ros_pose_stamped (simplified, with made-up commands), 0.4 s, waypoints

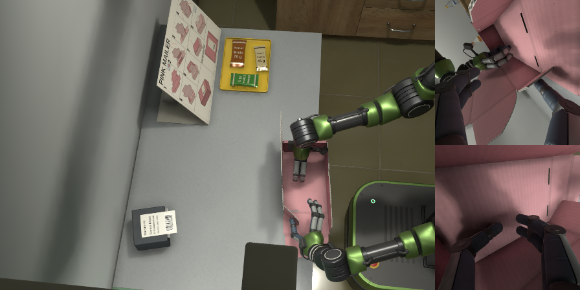R 503 -11 23, 0 47 -88, 3 88 47, 21, tips 0 -16 143, 12 23 147, -12 22 147. L 486 147 80, 26 -93 -25, 52 36 -78, 92, tips 0 56 146, 12 -54 147, -12 -54 147. Base. Camera 595 726 1831, 10 -41 -91, -99 -11 -6
right_pose: {position: {x: 0.5028, y: -0.0111, z: 0.0234}, orientation: {x: -0.013, y: -0.970, z: -0.242, w: 0.005}}
right_gripper: {position: 0.0215}
right_thumb: {thumb_x: 0.0000, thumb_y: -0.0163, thumb_z: 0.1430}
right_index: {index_x: 0.0115, index_y: 0.0226, index_z: 0.1468}
right_middle: {middle_x: -0.0115, middle_y: 0.0219, middle_z: 0.1465}
left_pose: {position: {x: 0.4864, y: 0.1473, z: 0.0804}, orientation: {x: 0.143, y: 0.778, z: -0.549, w: 0.269}}
left_gripper: {position: 0.0923}
left_thumb: {thumb_x: 0.0000, thumb_y: 0.0557, thumb_z: 0.1458}
left_index: {index_x: 0.0115, index_y: -0.0539, index_z: 0.1471}
left_middle: {middle_x: -0.0115, middle_y: -0.0536, middle_z: 0.1469}
base: {forward: 0.0000, left: 0.0000, turn_left: 0.000}

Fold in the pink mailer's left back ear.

right_pose: {position: {x: 0.5005, y: -0.0108, z: 0.0144}, orientation: {x: -0.014, y: -0.970, z: -0.243, w: 0.009}}
right_gripper: {position: 0.0533}
right_thumb: {thumb_x: 0.0000, thumb_y: -0.0483, thumb_z: 0.1487}
right_index: {index_x: 0.0115, index_y: 0.0224, index_z: 0.1474}
right_middle: {middle_x: -0.0115, middle_y: 0.0226, middle_z: 0.1459}
left_pose: {position: {x: 0.4733, y: 0.0888, z: 0.0798}, orientation: {x: 0.143, y: 0.778, z: -0.551, w: 0.267}}
left_gripper: {position: 0.0920}
left_thumb: {thumb_x: 0.0000, thumb_y: 0.0549, thumb_z: 0.1459}
left_index: {index_x: 0.0115, index_y: -0.0542, index_z: 0.1471}
left_middle: {middle_x: -0.0115, middle_y: -0.0532, middle_z: 0.1466}
base: {forward: -0.0001, left: 0.0000, turn_left: 0.000}
